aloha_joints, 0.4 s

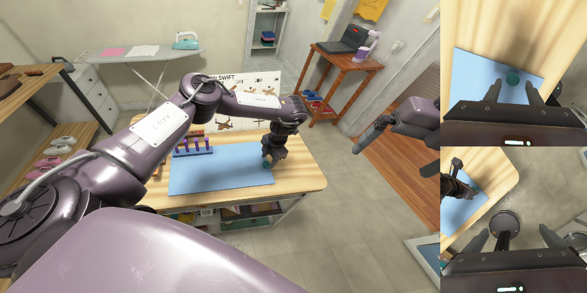R joints -32 146 54 103 -82 45 147, 454 -192 375, 0 0 -100, 0 -100 0, 110. L joints 91 4 -112 59 -72 12 107, 569 31 65, -1 0 -100, -64 -77 0, 52. Torso joints 777. Base. Head 28 51. Camera 124 33 642, 56 30 -78, 47 -88 0
[1.584, 0.072, -1.952, 1.023, -1.248, 0.207, 1.860, 0.47, -0.553, 2.556, 0.945, 1.803, -1.438, 0.782, 2.572, 1.00, 0.777, 0.000, 0.000, 0.000, 0.492, 0.884]

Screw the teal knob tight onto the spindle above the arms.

[1.577, 0.066, -1.953, 1.016, -1.241, 0.203, 1.857, 0.47, -0.553, 2.555, 0.945, 1.803, -1.438, 0.782, 2.572, 1.00, 0.777, 0.000, 0.000, 0.000, 0.491, 0.883]
